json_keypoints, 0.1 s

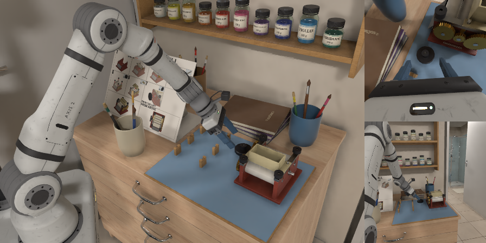R 647 162 66, 54 -31 -78, -50 -87 0, 72. Camera 295 -613 722, 19 80 -57, 96 -27 -7
{"arm": {"points": [581.8, 199.0, 159.8, 669.8, 201.7, 66.2, 624.2, 122.1, 66.1]}}

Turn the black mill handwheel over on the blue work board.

{"arm": {"points": [585.8, 193.1, 155.9, 673.6, 198.9, 62.4, 630.1, 118.1, 61.5]}}
